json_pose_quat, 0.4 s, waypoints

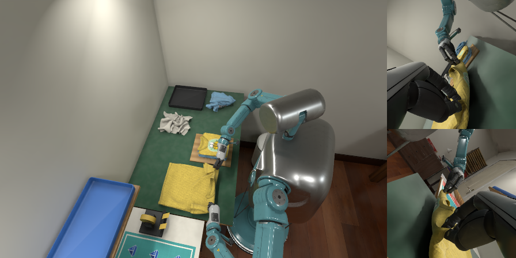R 353 15 67, 17 48 -86, -21 87 44, 0, tips 13 48 121, 23 54 126, 3 49 123. L 288 258 65, 38 -34 -86, -25 86 -45, 0, tips 16 -44 123, 21 -56 126, 4 -45 121. Base. Camera 164 594 1195, 30 -54 -78, -90 -43 -5
{"right": {"position": [0.353, 0.015, 0.067], "rotation": [0.108, -0.083, 0.961, 0.240], "gripper": 0.000, "thumb": [0.013, 0.048, 0.121], "index": [0.023, 0.054, 0.126], "middle": [0.003, 0.049, 0.123]}, "left": {"position": [0.288, 0.258, 0.065], "rotation": [0.166, -0.166, 0.950, -0.207], "gripper": 0.000, "thumb": [0.016, -0.044, 0.123], "index": [0.021, -0.056, 0.126], "middle": [0.004, -0.045, 0.121]}, "base": [0.000, 0.000, 0.000]}

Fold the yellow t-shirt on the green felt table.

{"right": {"position": [0.315, 0.005, 0.039], "rotation": [0.077, -0.104, 0.967, 0.217], "thumb": [0.019, 0.073, 0.107], "index": [0.019, 0.029, 0.113], "middle": [0.005, 0.042, 0.119]}, "left": {"position": [0.250, 0.249, 0.038], "rotation": [0.129, -0.149, 0.961, -0.192], "thumb": [0.020, -0.073, 0.107], "index": [0.019, -0.030, 0.114], "middle": [0.005, -0.043, 0.119]}}
